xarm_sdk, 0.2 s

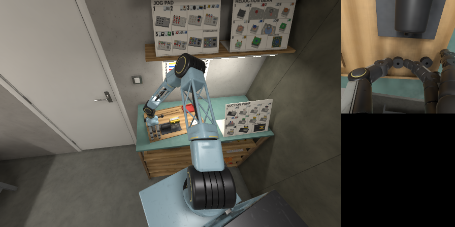R 704 2 916, 0 0 -100, -99 16 0, 21, tips 0 -23 176, 30 100 175, 0 21 178, -30 99 175. Camera 11 169 1916, 59 -29 -75, -44 -90 0
arm.set_servo_cartesian([704.2, 2.3, 915.7, 179.9, 0.0, -98.9])
arm.set_gripper_position(117)
arm.move_thumb(0.0, -23.3, 175.7)
arm.move_index(30.3, 99.6, 174.8)
arm.move_middle(0.0, 20.9, 178.1)
arm.move_ring(-30.3, 98.9, 174.8)

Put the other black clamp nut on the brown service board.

arm.set_servo_cartesian([703.9, 1.9, 912.1, 180.1, 0.0, -98.9])
arm.set_gripper_position(34)
arm.move_thumb(0.0, -13.3, 172.4)
arm.move_index(30.3, 99.4, 174.9)
arm.move_middle(0.0, 5.7, 172.9)
arm.move_ring(-30.3, 97.3, 175.2)
